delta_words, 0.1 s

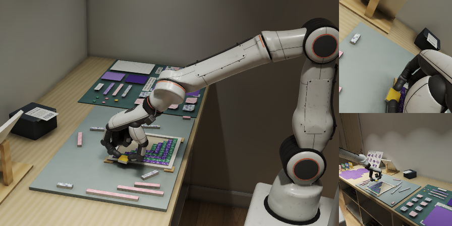R -98 740 1205, 0 100 1, -93 0 36, 11, tips 24 42 155, 25 86 157, 9 62 93, -14 58 83, -30 58 75. Base. Camera 782, 2 43 90, 100 -6 0

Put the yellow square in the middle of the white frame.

R right 22 up 5 away 41 ccw 3 close 11t500508497i501494497m500500497r500501497l500501498 B500500500
